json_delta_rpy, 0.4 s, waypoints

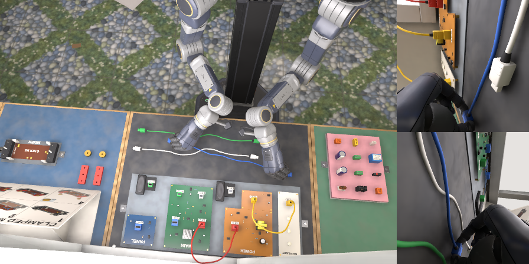R 401 -270 13, -10 -74 -67, 99 -14 0, 8, tips 15 28 124, 16 57 125, 7 44 72, -10 40 64, -21 39 58. L 483 134 13, 15 72 -67, -98 20 0, 7, tips 15 -30 125, 15 -60 126, 6 -44 74, -10 -41 66, -21 -40 59. Base. Camera 798 -128 1092, -38 -5 -92, -9 100 -1

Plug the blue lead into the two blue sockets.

{"right": {"position": {"x": 0.7, "y": 0.5, "z": 6.8}, "grip": 0.00, "thumb": {"thumb_x": 2.0, "thumb_y": 18.0, "thumb_z": -5.2}, "index": {"index_x": 2.4, "index_y": -15.8, "index_z": -5.9}, "middle": {"middle_x": 0.0, "middle_y": 0.0, "middle_z": -4.0}, "ring": {"ring_x": 0.0, "ring_y": -0.1, "ring_z": -4.0}, "little": {"little_x": 0.2, "little_y": 0.4, "little_z": -3.7}}, "left": {"position": {"x": -0.2, "y": 0.2, "z": 6.9}, "grip": 0.00, "thumb": {"thumb_x": 1.2, "thumb_y": -7.7, "thumb_z": -2.3}, "index": {"index_x": 1.2, "index_y": 7.1, "index_z": -3.1}, "middle": {"middle_x": 0.0, "middle_y": -0.1, "middle_z": -4.6}, "ring": {"ring_x": 0.0, "ring_y": 0.0, "ring_z": -4.3}, "little": {"little_x": 0.9, "little_y": -1.0, "little_z": -3.8}}}
